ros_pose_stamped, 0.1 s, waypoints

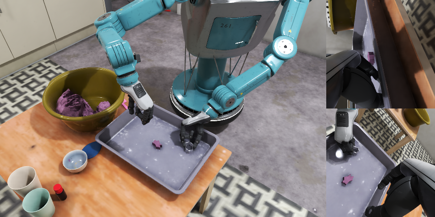R 576 -437 179, -10 -23 -97, 71 66 -23, 26, tips 15 18 124, 15 75 125, 6 44 75. L 591 -253 19, 57 -16 -80, 27 96 0, 12, tips 15 -28 124, 15 -67 125, 6 -44 68. Camera 1152 -423 769, -71 9 -70, 12 99 0
right_pose: {position: {x: 0.5755, y: -0.4372, z: 0.1794}, orientation: {x: -0.391, y: -0.912, z: 0.125, w: 0.002}}
right_gripper: {position: 0.0260}
right_thumb: {thumb_x: 0.0150, thumb_y: 0.0185, thumb_z: 0.1244}
right_index: {index_x: 0.0153, index_y: 0.0752, index_z: 0.1252}
right_middle: {middle_x: 0.0062, middle_y: 0.0437, middle_z: 0.0745}
left_pose: {position: {x: 0.5907, y: -0.2525, z: 0.0186}, orientation: {x: 0.131, y: 0.940, z: -0.044, w: 0.312}}
left_gripper: {position: 0.0122}
left_thumb: {thumb_x: 0.0149, thumb_y: -0.0280, thumb_z: 0.1241}
left_index: {index_x: 0.0151, index_y: -0.0666, index_z: 0.1254}
left_middle: {middle_x: 0.0063, middle_y: -0.0438, middle_z: 0.0683}

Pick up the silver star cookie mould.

right_pose: {position: {x: 0.5768, y: -0.4352, z: 0.1804}, orientation: {x: -0.392, y: -0.911, z: 0.126, w: 0.000}}
right_gripper: {position: 0.0262}
right_thumb: {thumb_x: 0.0149, thumb_y: 0.0180, thumb_z: 0.1245}
right_index: {index_x: 0.0147, index_y: 0.0757, index_z: 0.1255}
right_middle: {middle_x: 0.0062, middle_y: 0.0439, middle_z: 0.0739}
left_pose: {position: {x: 0.5906, y: -0.2527, z: 0.0187}, orientation: {x: 0.127, y: 0.939, z: -0.041, w: 0.317}}
left_gripper: {position: 0.0000}
left_thumb: {thumb_x: 0.0154, thumb_y: -0.0385, thumb_z: 0.1213}
left_index: {index_x: 0.0164, index_y: -0.0567, index_z: 0.1222}
left_middle: {middle_x: 0.0063, middle_y: -0.0439, middle_z: 0.0643}
